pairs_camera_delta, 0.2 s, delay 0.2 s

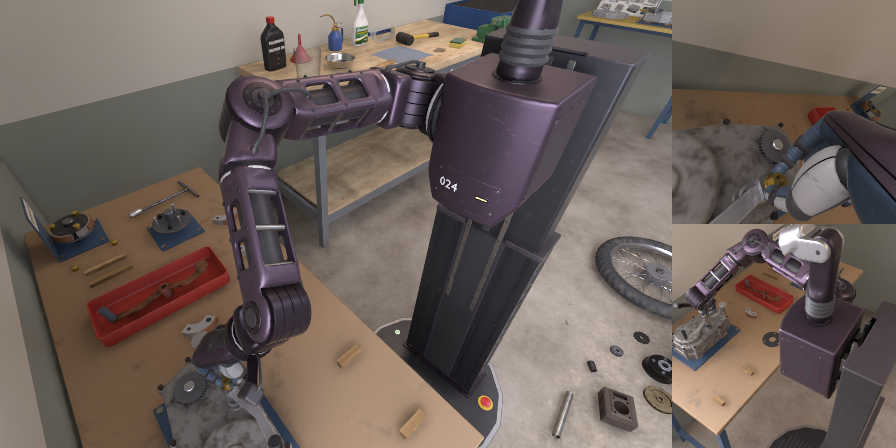R -164 234 526, 1 78 62, -98 -13 18, 3, tips 12 28 104, 14 49 104, 6 38 53, -9 35 48, -18 34 43. Base. Camera 1490, -1 -75 -66

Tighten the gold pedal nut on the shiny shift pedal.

position x=+1 y=+0 z=+0 rotation rx=+0.6 ry=+24.6 rz=+22.3 grip=-3 thumb thumb_x=+3 thumb_y=+10 thumb_z=-3 index index_x=+1 index_y=-8 index_z=-3 middle middle_x=+0 middle_y=+0 middle_z=+0 ring ring_x=+0 ring_y=+1 ring_z=-1 little little_x=+0 little_y=+1 little_z=-1 | base forward=+0 left=+0 turn_left=+0.0
